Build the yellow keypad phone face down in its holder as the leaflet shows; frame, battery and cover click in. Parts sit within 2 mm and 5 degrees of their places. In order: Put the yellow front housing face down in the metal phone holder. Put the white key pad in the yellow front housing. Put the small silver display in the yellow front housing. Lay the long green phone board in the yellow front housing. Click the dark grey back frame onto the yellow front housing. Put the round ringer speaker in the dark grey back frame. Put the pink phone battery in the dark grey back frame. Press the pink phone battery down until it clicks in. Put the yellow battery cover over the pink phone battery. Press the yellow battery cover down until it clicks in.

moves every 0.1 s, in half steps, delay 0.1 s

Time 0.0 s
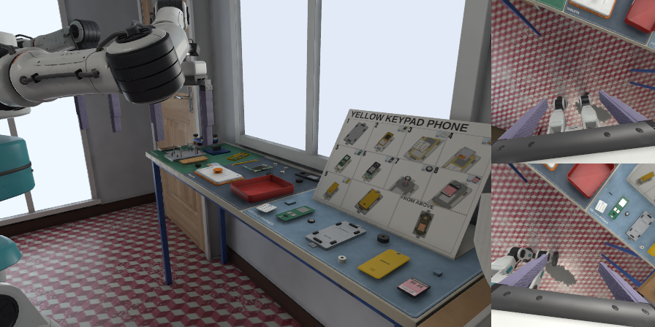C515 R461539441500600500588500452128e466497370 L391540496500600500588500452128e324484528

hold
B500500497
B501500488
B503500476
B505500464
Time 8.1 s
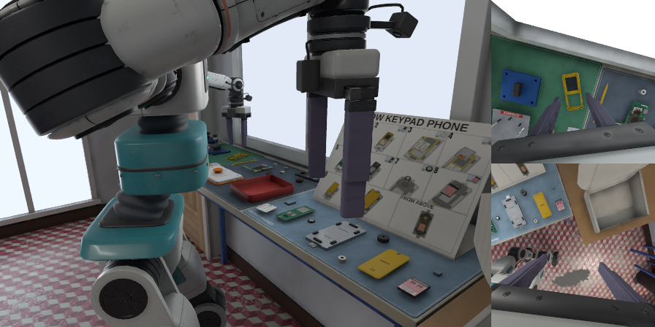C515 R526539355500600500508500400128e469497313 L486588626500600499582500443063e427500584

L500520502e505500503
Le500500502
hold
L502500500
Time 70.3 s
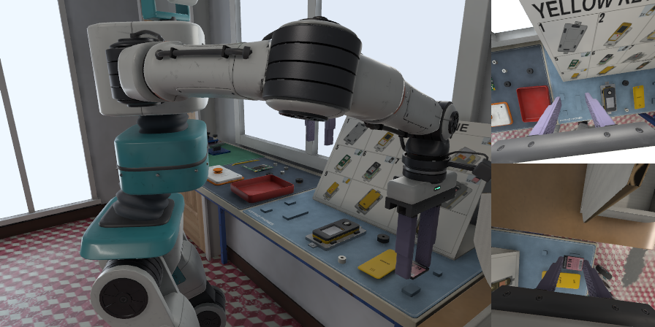C515 R571587384501600500416501446049e515500337 L548552482500600500554500416060e514492548

R468478565
R462492581
R456498593e530490540
R451502598
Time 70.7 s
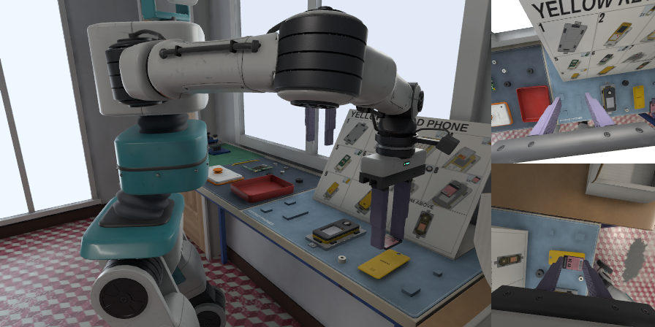C515 R563582400501600500416500446049e518498341 L548552482500600500554500416060e514492548

R452500600
R453500598
R454502593
R461512579
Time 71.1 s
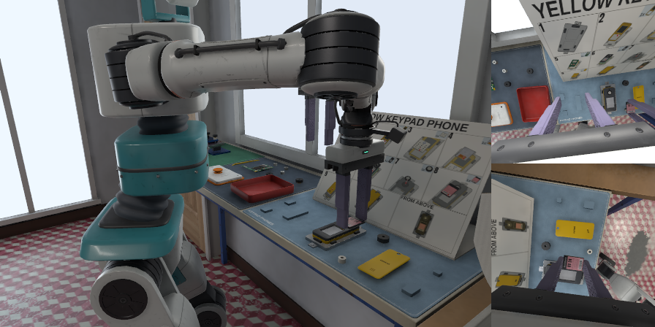C515 R553582422500600500416500446049e525497352 L548552482500600500554500416060e514492548

R471522560
R484528535
R493528514
R497518505
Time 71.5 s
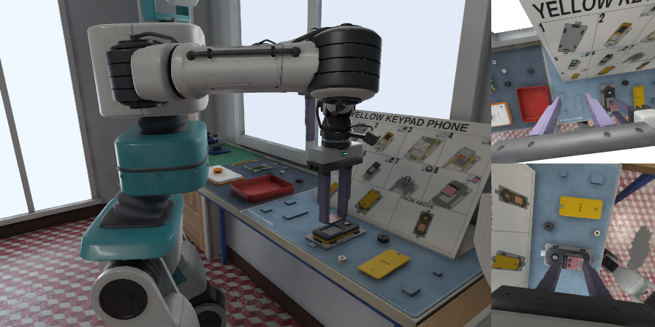C515 R547587433500600500416500446049e530500362 L548552482500600500554500416060e514492548

hold
hold
hold
hold
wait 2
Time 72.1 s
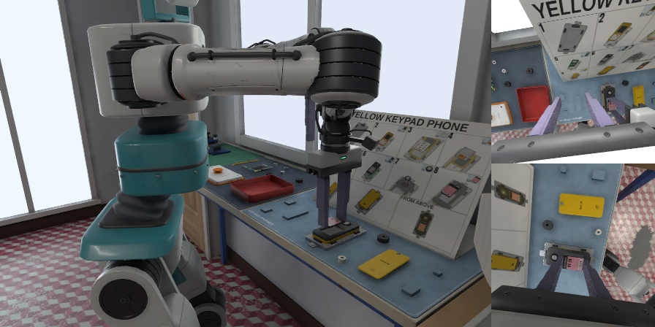C515 R547589433500600500416500446049e530501363 L548552482500600500554500416060e514493548

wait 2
R502506500
R504514499
R502518500
R500518498
R500514498
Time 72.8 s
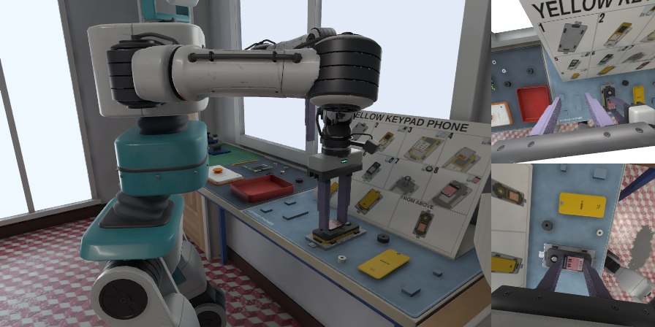C515 R548591433500600500416500446049e530502363 L548552482500600500554500416060e514493548

R500508500
R500504502
R500504500500500500508
hold
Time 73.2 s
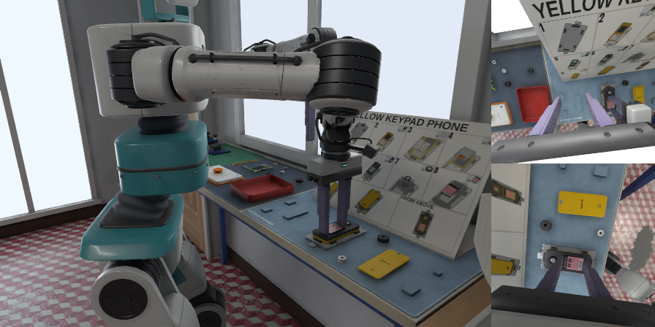C515 R548593433501600500416501446049e530503363 L548552482500600500554500416060e514492548

hold
hold
hold
hold
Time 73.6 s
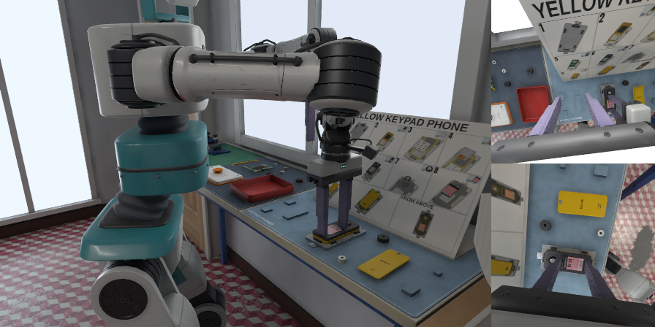C515 R548593433500600500416500446057e530503363 L548552482500600500554500416060e514493548

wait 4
R500492502
R499486504
R499490502
hold
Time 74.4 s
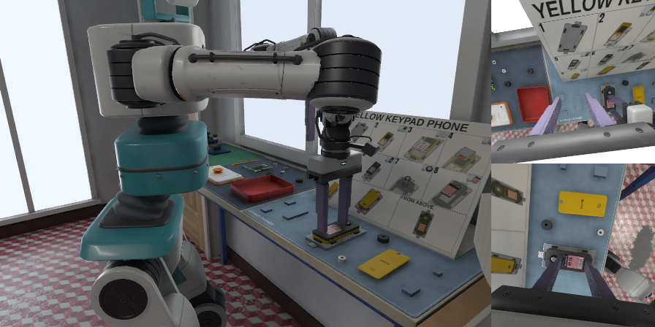C515 R547592434500600500416500446057e530503363 L548552482500600500554500416060e514492548

hold
R500500500500500502460
R500500500500500502460
R500502500500500500460
R500502500500500500462
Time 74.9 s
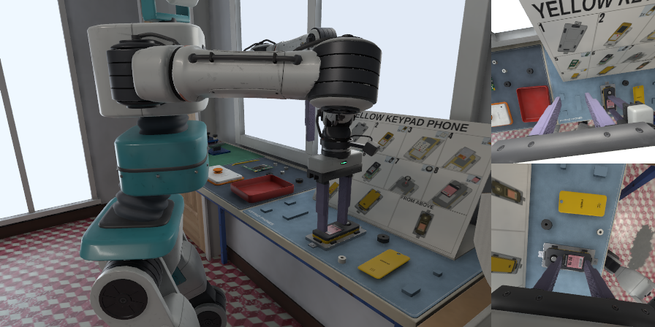C515 R547592434500600500416500446034e530503363 L548552482500600500554500416060e514493548

R500500500
hold
hold
hold
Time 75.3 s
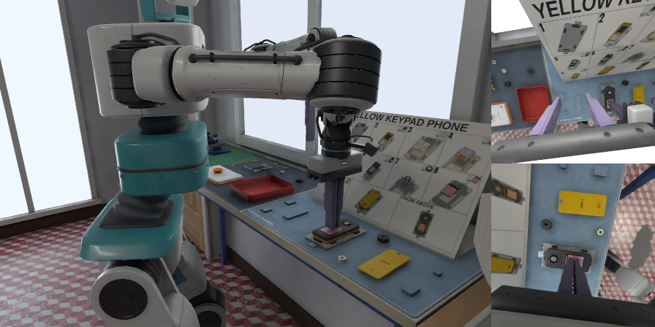C515 R547592434499600500416500446003e530503363 L548552482500600500554500416060e514493548

hold
R500506500
R500512500
R500516500
R500516500e501502504
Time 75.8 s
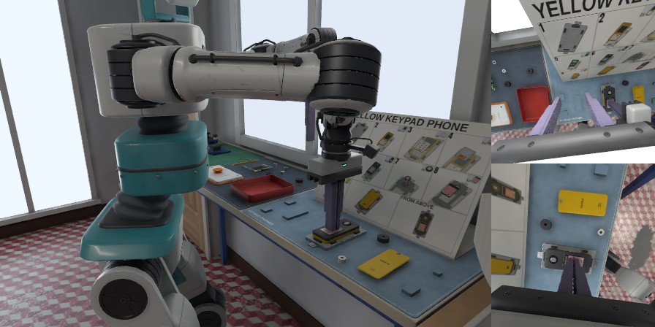C515 R547593434500600500416500446003e530503364 L548552482500600500554500416060e514493548

R500522500
R500528500
R500528500
hold
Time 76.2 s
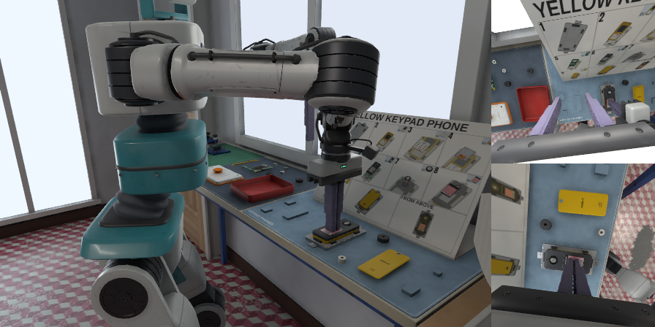C515 R548594434500600500416500446003e531503364 L548552482500600500554500416060e514492548

hold
R501494496500494500500
R506462490500486500540
R516450482500470500540
R521464468500450500540
